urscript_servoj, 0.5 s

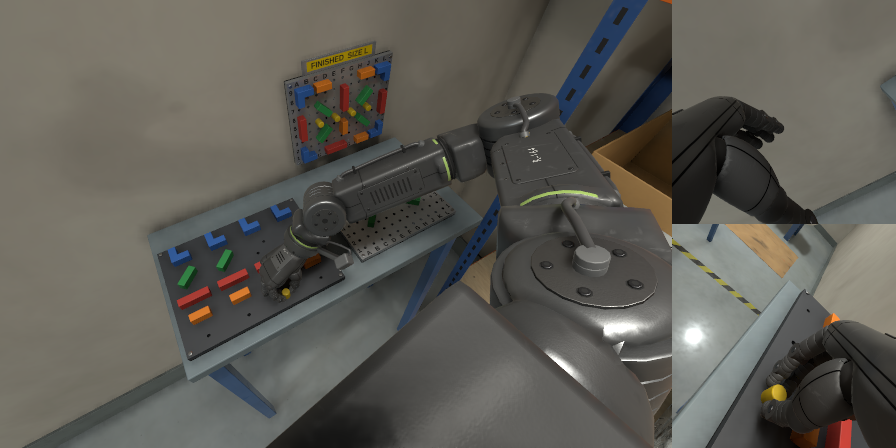R joints 67 60 -101 117 84 -35 -31, 379 -137 910, -1 0 -100, 15 99 0, 10, tips 13 27 105, 20 50 106, 5 50 105, -8 34 56, -18 33 50. L joints 143 61 -128 129 81 -67 67, 460 221 1209, 0 0 -100, -100 0 0, 81, tips 13 10 103, 18 -89 104, 3 -90 105, -11 -90 102, -24 -88 86. Torso joints 818. Base. Head -38 53. Camera 111 -46 1480, 47 -38 -80, -62 -78 0
servoj([1.1681, 1.0482, -1.7545, 2.0467, 1.4646, -0.6158, -0.5423]) # right
rq_move(224) # right
set_thumb([0.013, 0.027, 0.105]) # right
set_index([0.020, 0.050, 0.106]) # right
set_middle([0.005, 0.050, 0.105]) # right
set_ring([-0.008, 0.034, 0.056]) # right
set_little([-0.018, 0.033, 0.050]) # right
servoj([2.4995, 1.0611, -2.2308, 2.2491, 1.4145, -1.1665, 1.1744]) # left
rq_move(0) # left
set_thumb([0.013, 0.010, 0.103]) # left
set_index([0.018, -0.089, 0.104]) # left
set_middle([0.003, -0.090, 0.105]) # left
set_ring([-0.011, -0.090, 0.102]) # left
set_little([-0.024, -0.088, 0.086]) # left
set_torso([0.818])
set_base([0.000, 0.000, 0.0000])
set_head([-0.6719, 0.9238])

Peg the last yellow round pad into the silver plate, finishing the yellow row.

servoj([1.1909, 1.0659, -1.7405, 2.0769, 1.4760, -0.6440, -0.5283]) # right
rq_move(255) # right
set_thumb([0.014, 0.042, 0.100]) # right
set_index([0.019, 0.045, 0.103]) # right
set_middle([0.005, 0.042, 0.102]) # right
set_ring([-0.008, 0.034, 0.051]) # right
set_little([-0.017, 0.033, 0.047]) # right
servoj([2.5004, 1.0618, -2.2306, 2.2503, 1.4146, -1.1672, 1.1747]) # left
set_base([0.000, 0.000, -0.0001])
